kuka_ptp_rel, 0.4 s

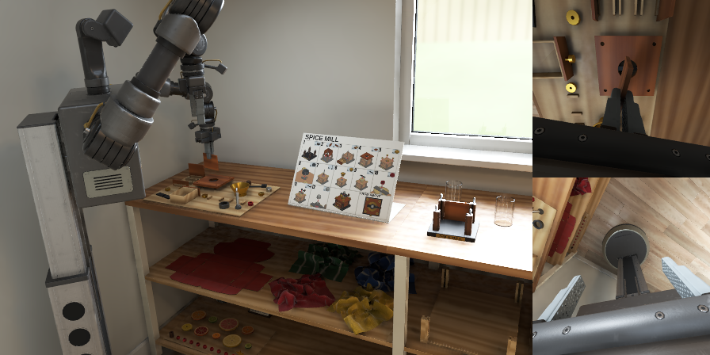R joints 141 7 -89 119 -66 47 -147, 317 -18 468, 0 0 -100, 0 -100 0, 110. L joints 102 73 -116 79 -76 6 38, 437 635 154, 0 0 -100, 85 52 0, 5. Torso joints 831. Base. Camera 129 -1452 755, 24 91 -33, 96 -28 -6

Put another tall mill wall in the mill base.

R: PTP_REL {A1 -0.05, A2 -0.05, A3 -0.04, A4 -0.04, A5 0.00, A6 -0.05, A7 -0.03}
L: PTP_REL {A1 5.80, A2 -6.70, A3 -3.16, A4 13.74, A5 -0.03, A6 0.54, A7 10.15}
L: GRIP(0.0)
